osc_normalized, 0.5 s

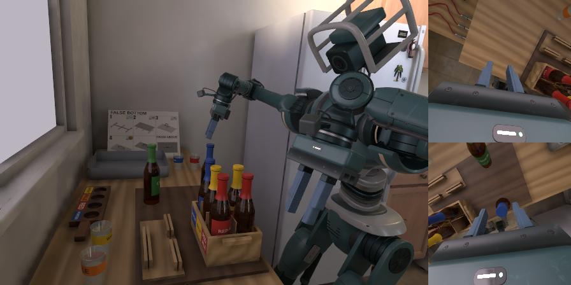R 399 -299 1081, 30 -5 -95, -21 -98 -1, 55. L 404 329 1084, 34 6 -94, 20 -98 1, 30. Base. Camera 670 688 1291, -28 -93 -23, -96 27 6

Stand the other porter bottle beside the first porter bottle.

[0.001, 0.000, -0.286, 0.000, 0.000, 0.000, 0.12, 0.000, 0.000, 0.000, 0.000, 0.000, 0.000, 0.45, 0.000, 0.000, 0.000]
